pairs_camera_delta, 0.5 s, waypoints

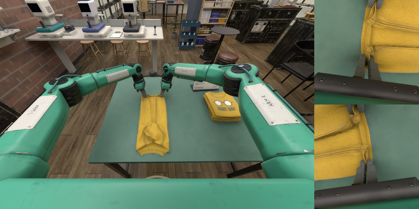R 31 -68 802, -24 74 63, -1 -65 76, 4. L -90 -66 801, 24 74 63, -1 65 -76, 8. Base. Head 0 49. Camera 577, 0 -66 -75

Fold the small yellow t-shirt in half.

R: position x=+1 y=-24 z=-50 rotation rx=+1.1 ry=+0.1 rz=+0.0 grip=-1 | L: position x=-2 y=-24 z=-51 rotation rx=+1.1 ry=-0.3 rz=-0.3 grip=-6 | base forward=+0 left=+0 turn_left=+0.0
